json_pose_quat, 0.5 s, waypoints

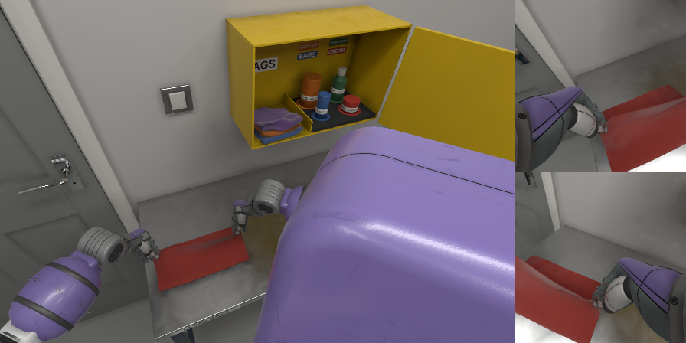R 582 -101 89, -20 30 -93, 98 1 -21, 0, tips 15 40 124, 22 50 126, 6 49 125, -13 47 122. L 586 149 91, -20 -30 -93, -98 0 21, 0, tips 17 -45 124, 22 -56 127, 4 -47 125, -13 -47 121. Base. Camera 118 38 824, 65 -28 -70, -38 -92 2
{"right": {"position": [0.582, -0.101, 0.089], "rotation": [0.181, -0.704, -0.685, -0.035], "gripper": 0.000, "thumb": [0.015, 0.040, 0.124], "index": [0.022, 0.050, 0.126], "middle": [0.006, 0.049, 0.125], "ring": [-0.013, 0.047, 0.122]}, "left": {"position": [0.586, 0.149, 0.091], "rotation": [0.178, 0.705, -0.685, 0.032], "gripper": 0.000, "thumb": [0.017, -0.045, 0.124], "index": [0.022, -0.056, 0.127], "middle": [0.004, -0.047, 0.125], "ring": [-0.013, -0.047, 0.121]}, "base": [0.000, 0.000, 0.000]}

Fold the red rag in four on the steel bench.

{"right": {"position": [0.613, -0.103, 0.059], "rotation": [0.206, -0.707, -0.677, 0.015], "thumb": [0.021, 0.079, 0.101], "index": [0.018, 0.024, 0.111], "middle": [0.005, 0.037, 0.118], "ring": [-0.013, 0.048, 0.122]}, "left": {"position": [0.617, 0.146, 0.061], "rotation": [0.202, 0.707, -0.677, -0.018], "thumb": [0.021, -0.084, 0.101], "index": [0.019, -0.028, 0.113], "middle": [0.005, -0.035, 0.118]}}
